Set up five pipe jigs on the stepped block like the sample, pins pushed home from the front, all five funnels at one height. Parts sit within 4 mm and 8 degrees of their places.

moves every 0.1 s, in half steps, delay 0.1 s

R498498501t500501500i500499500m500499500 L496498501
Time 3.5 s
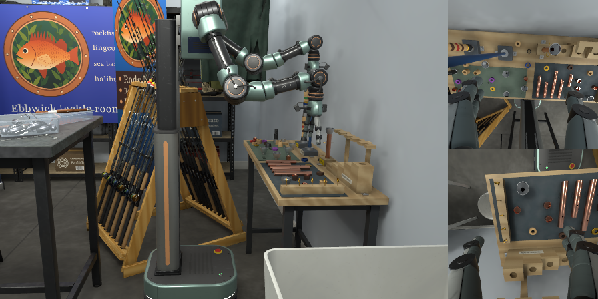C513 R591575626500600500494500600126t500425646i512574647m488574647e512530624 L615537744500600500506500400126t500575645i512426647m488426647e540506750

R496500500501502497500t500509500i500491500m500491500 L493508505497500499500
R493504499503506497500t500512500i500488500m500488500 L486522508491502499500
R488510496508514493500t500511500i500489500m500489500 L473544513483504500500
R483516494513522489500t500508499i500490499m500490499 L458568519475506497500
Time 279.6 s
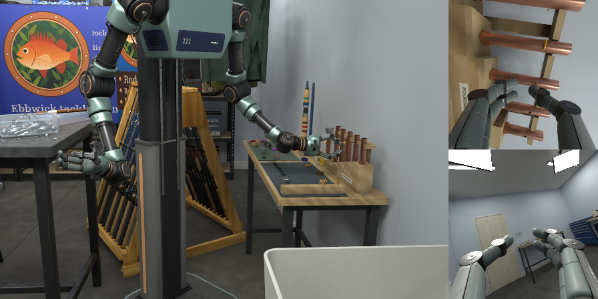C513 R391570518464455418407527525031t500475645i512523647m488523647e392524590 L626591653599510509509401511016t500517645i512484646m488484647e517535681

hold
hold
hold
L491500499
L480500499500498500500
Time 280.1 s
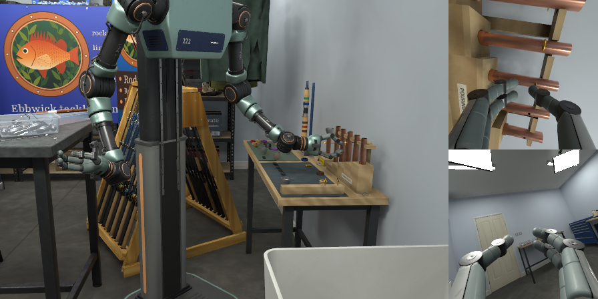C513 R391570518464455418407527525031t500475645i512523647m488523647e392524590 L627591653599510509509401511016t500517645i512484646m488484647e518534681

L472502494497496503500
L470504488493492509500
L478508478490486517500
L490512470485484523500
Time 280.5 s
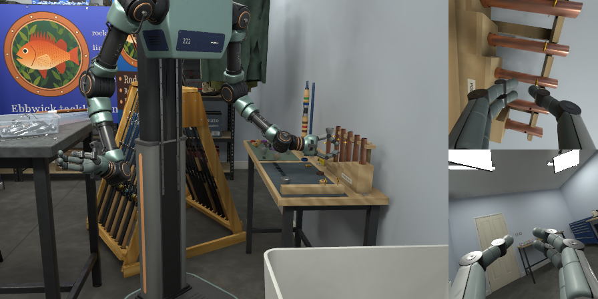C513 R391570518464455418407527525031t500475645i512523647m488523647e392524590 L621592652598513512512402514016t500517645i512484646m488484647e513535681

L493516462483484526500
L494516459483484526500
L493516460481486527500
L493514462481486529500
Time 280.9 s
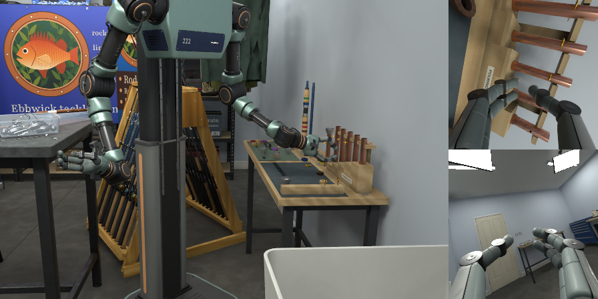C513 R391570518464455418407527525031t500475645i512523647m488523647e392524590 L619596643591536522529409530016t500517645i512484646m488484647e512537674

L493514466482486531500
L493510466481486529500
L494510468483486528500
L494508468482486531500
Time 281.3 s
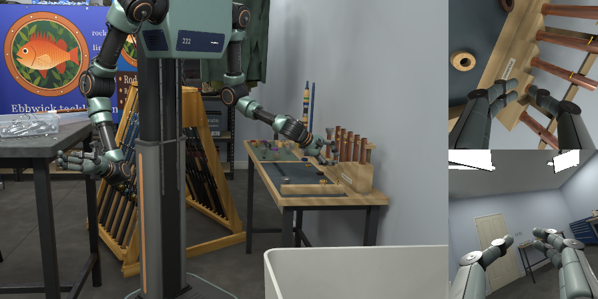C513 R391570518464455418407527525031t500475645i512523647m488523647e392524590 L617599635578558524544422545016t500517645i512484646m488484647e516538669

L492506469483488533500
L490504470483488533500
L491500471482488531500
L492498469482488531500
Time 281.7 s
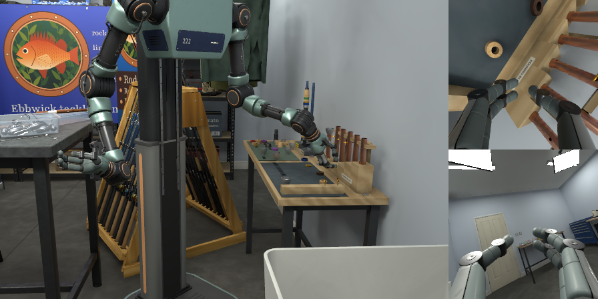C513 R391570518464455418407527525031t500475645i512523647m488523647e392524590 L615601629562575523554439557016t500517645i512484646m488484647e521538667

L490498470482490531500
L488498470482490531500
L486498471482490531500
L488498470482490531500
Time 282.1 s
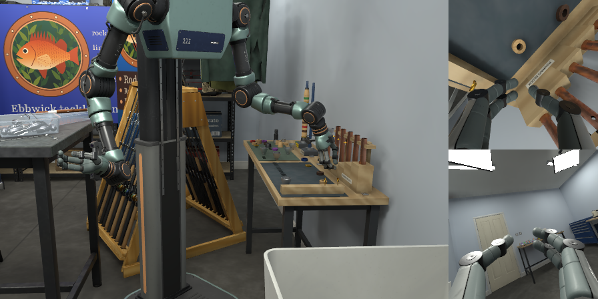C513 R391570518464455418407527525031t500475645i512523647m488523647e392524590 L612601622540590516561461569016t500517645i512484646m488484647e529537664

L486500469483492533500
L484504470482492531500
L483506472482490531500
L481508473482490531500
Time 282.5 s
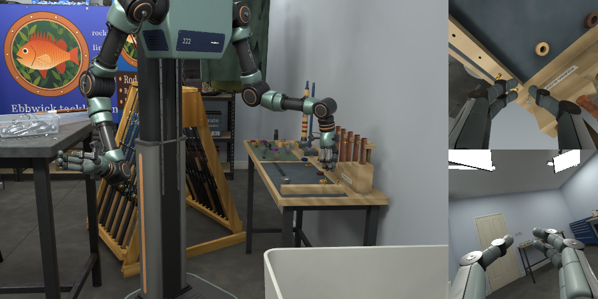C513 R391570518464455418407527525031t500475645i512523647m488523647e392524590 L608602615517598505563485577016t500517645i512484646m488484647e537535662

L481508473481490529500
L484508476483492526500
L486504482487494520500
L491500488492494512500
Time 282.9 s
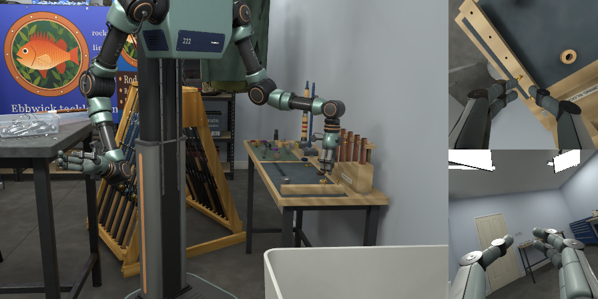C513 R391570518464455418407527525031t500475645i512523647m488523647e392524590 L604604609495600492557509581016t500517645i512484646m488484647e544533660

hold
hold
hold
hold
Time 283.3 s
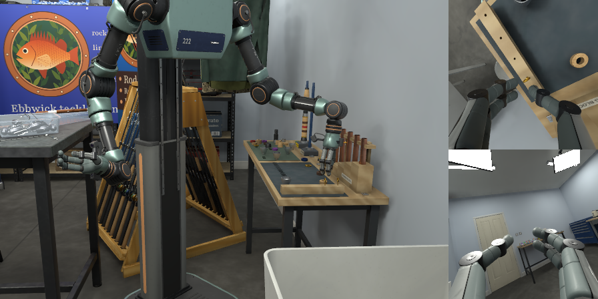C513 R391570518464455418407527525031t500475645i512523647m488523647e392524590 L603604607490599488555515582016t500517645i512484646m488484647e545532659

hold
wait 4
L499508503
L499518503
L499526503
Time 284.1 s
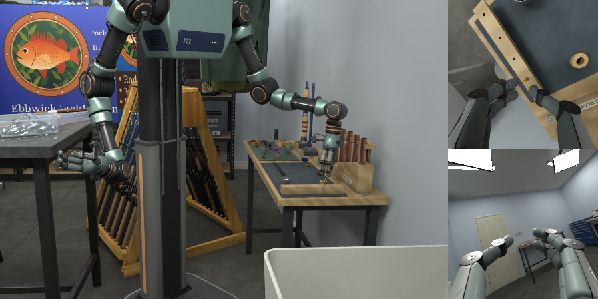C513 R391570518464455418407527525031t500475645i512523647m488523647e392524590 L603606608490599489554515582016t500517645i512484646m488484647e545532659

L501530502
L500524500
L498514501
L498504501500502500500
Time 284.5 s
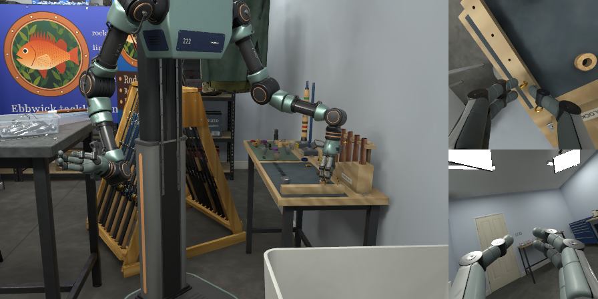C513 R391570518464455418407527525031t500475645i512523647m488523647e392524590 L603612608490599488554515582016t500517645i512484646m488484647e545532657

hold
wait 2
Lt500496500i500504500m500505500
hold
Lt500496500i500504500m500505500
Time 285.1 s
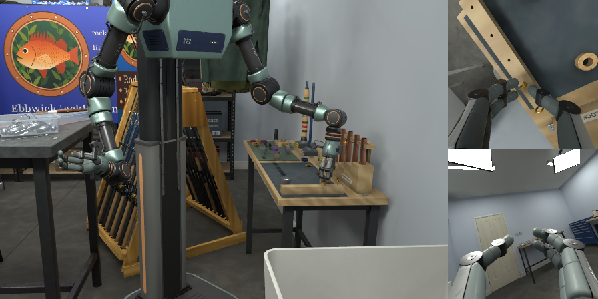C513 R391570518464455418407527525031t500475645i512523647m488523647e392524590 L603612608490599489555515582013t500516645i512485646m488486647e545532657

Lt500496500i500505500m500505500
Lt500496500m500505500
Lt500496500i500505500m500505500
Lt500496500i500505500m500505500
